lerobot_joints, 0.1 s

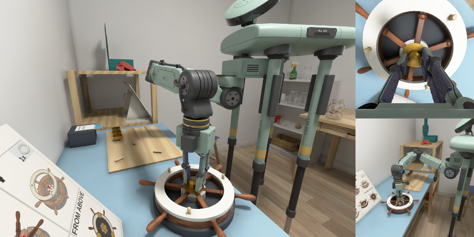R joints -3 108 -90 107 107 -85 57, 485 405 870, 1 0 -100, -78 63 0, 27. Torso joints 607. Base. Camera 576 770 1144, -12 -95 -28, -99 13 0
{"j1.pos": -2.8, "j2.pos": 108.1, "j3.pos": -90.0, "j4.pos": 106.6, "j5.pos": 106.9, "j6.pos": -84.8, "j7.pos": 57.4, "grip.pos": 23, "t1.pos": 606.9, "forward.pos": 0.0, "left.pos": 0.0, "turn_left.pos": 0.0}

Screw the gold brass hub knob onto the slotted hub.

{"j1.pos": -2.6, "j2.pos": 107.6, "j3.pos": -89.9, "j4.pos": 106.9, "j5.pos": 106.7, "j6.pos": -84.9, "j7.pos": 86.2, "grip.pos": 15, "t1.pos": 608.1, "forward.pos": -0.1, "left.pos": -0.1, "turn_left.pos": 0.0}
